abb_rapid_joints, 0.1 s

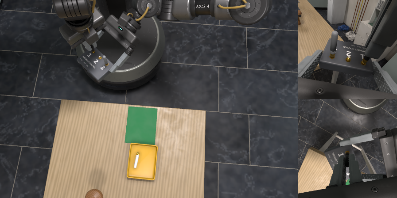R joints 116 -8 -112 95 -62 24 -30, 459 42 184, -1 0 -100, -69 72 0, 8. L joints 71 39 -122 136 42 -53 -130, 475 69 136, 71 -60 -38, -64 -76 0, 100. Torso joints 715. Camera 838 244 910, -30 -2 -95, -8 100 0
T_ROB_R: MoveAbsJ [115.9,-7.8,-112.4,95.2,-61.6,23.6,-29.9], vmax, fine, tool0;
T_ROB_R: g_MoveTo 8.1;
T_ROB_L: MoveAbsJ [71.3,39.1,-122.4,135.6,42.1,-52.9,-129.7], vmax, fine, tool0;
T_ROB_L: g_MoveTo 99.6;
Set_torso [715.2];

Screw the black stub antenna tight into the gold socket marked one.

T_ROB_R: MoveAbsJ [113.2,-6.9,-108.5,94.9,-66.7,21.0,-3.4], vmax, fine, tool0;
T_ROB_R: g_MoveTo 0.0;
T_ROB_L: MoveAbsJ [71.0,39.2,-122.2,135.7,42.5,-52.7,-130.4], vmax, fine, tool0;
T_ROB_L: g_MoveTo 89.6;
